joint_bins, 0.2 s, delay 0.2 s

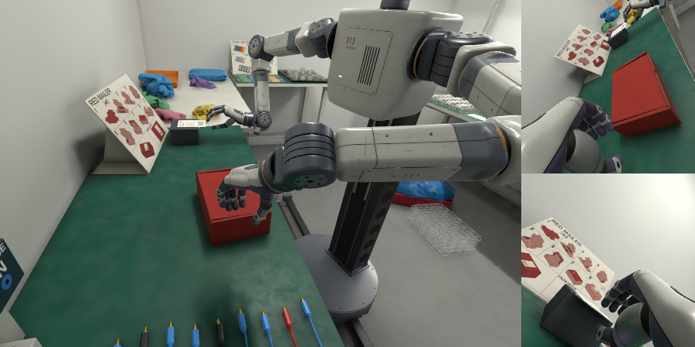R joints 44 77 -118 112 -59 -100 140, 399 -475 78, 77 -41 -49, 47 -16 87, 26, tips 15 27 125, 21 67 125, 4 68 125, -13 68 122, -28 71 110. L joints 78 53 -88 89 118 -50 -61, 571 191 153, 9 -11 -99, -17 98 -13, 36, tips 15 -21 124, 21 -72 125, 4 -73 126, -13 -73 122, -27 -75 109. Torso joints 730. Base. Camera 773 556 496, -45 -73 -52, -87 49 6

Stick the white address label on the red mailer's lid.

130 127 131 124 131 134 129 69 128 128 128 128 128 128 128 128 128 128 128 128 128 128 128 128 128 128 128 128 128 128 95 128 128 128 128 128 128 128 128 128 128 128 128 128 128 128 128 128 128 128
